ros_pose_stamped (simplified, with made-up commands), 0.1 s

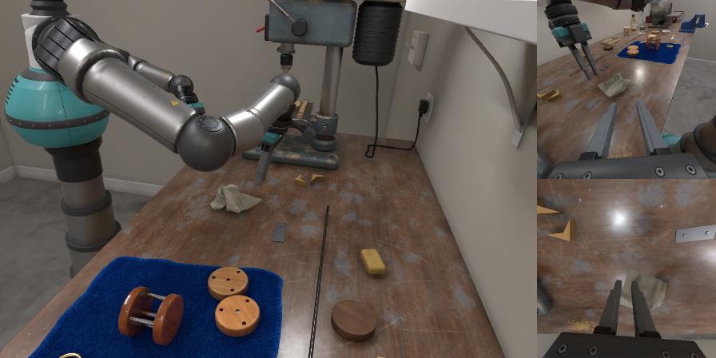R 368 -255 59, -12 17 -98, -80 -60 0, 17. L 290 -61 95, -17 -86 -47, -98 19 1, 35. Camera -61 -915 466, 50 73 -46, 84 -55 4
right_pose: {position: {x: 0.3678, y: -0.2551, z: 0.0594}, orientation: {x: -0.890, y: 0.444, z: 0.092, w: 0.049}}
right_gripper: {position: 0.0168}
left_pose: {position: {x: 0.2897, y: -0.0608, z: 0.0948}, orientation: {x: 0.550, y: -0.659, z: 0.324, w: 0.398}}
left_gripper: {position: 0.0350}

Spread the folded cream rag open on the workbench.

right_pose: {position: {x: 0.3594, y: -0.2558, z: 0.0344}, orientation: {x: -0.861, y: 0.497, z: 0.089, w: 0.054}}
left_pose: {position: {x: 0.2895, y: -0.0610, z: 0.0949}, orientation: {x: 0.550, y: -0.659, z: 0.323, w: 0.398}}
